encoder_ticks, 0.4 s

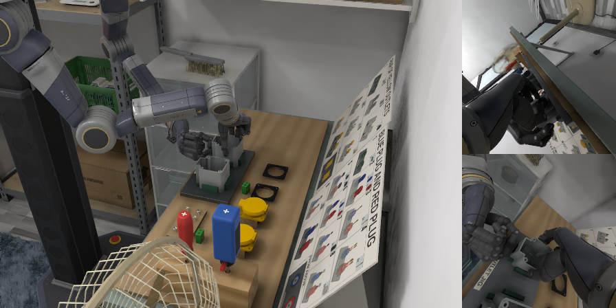R joints -26 33 1 66 33 -82 -64, 466 93 79, 0 0 -100, 1 100 0, 60, tips 15 10 125, 24 85 125, 6 85 125, -10 40 64, -21 39 57. L joints -55 -31 20 90 -5 18 -78, 410 90 52, 99 1 -12, 1 99 15, 5, tips 18 -32 106, 18 -58 108, 6 -44 74, -10 -40 66, -22 -39 59. Torso joints 658. Base. Camera 805 -897 743, -27 79 -55, 95 31 -1
1756,2425,2056,2795,2425,1113,1319,60,15,10,125,24,85,125,6,85,125,-10,40,64,-21,39,57,1427,1697,2276,3077,1993,2256,1159,5,18,-32,106,18,-58,108,6,-44,74,-10,-40,66,-22,-39,59,658,0,0,2048

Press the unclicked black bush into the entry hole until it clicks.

1756,2425,2056,2796,2424,1113,1319,45,18,46,117,22,62,123,6,64,121,-10,40,59,-20,39,54,1427,1697,2276,3077,1993,2256,1159,0,18,-37,106,18,-57,108,6,-44,74,-10,-40,66,-21,-39,59,658,0,0,2048
